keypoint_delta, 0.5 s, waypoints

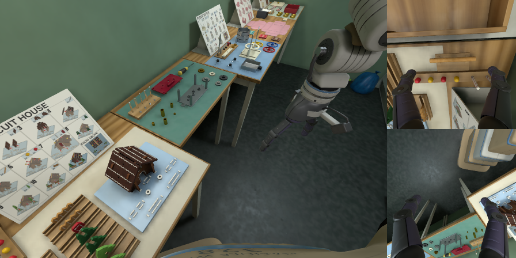R 248 362 278, 0 100 0, -93 0 -37, 123, tips 0 -70 146, 0 70 147. L -671 599 48, 2 100 -1, -86 2 52, 126, tips 0 81 142, 0 -81 143. Base. Camera 674, 0 76 65, 100 0 0

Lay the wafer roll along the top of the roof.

R500500500496500498504500502t500500500 L496517498498499501498501501t500500500i500500500 B500500500
